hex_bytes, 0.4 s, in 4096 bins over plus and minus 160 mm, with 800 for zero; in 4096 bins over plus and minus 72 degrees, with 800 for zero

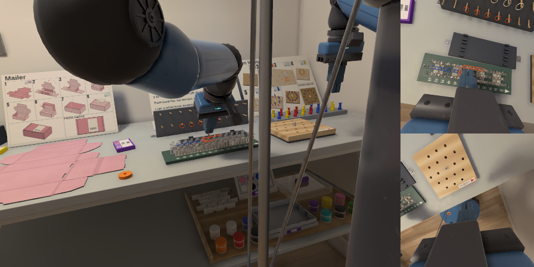R 374 87 649, 0 99 14, 100 0 -2, 2. L 11 171 631, -18 79 59, 96 0 30, 1. Base. Camera 250, -2 28 96, 100 8 0

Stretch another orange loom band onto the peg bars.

800800800800800800F047EB7F883980680C803F19800800800
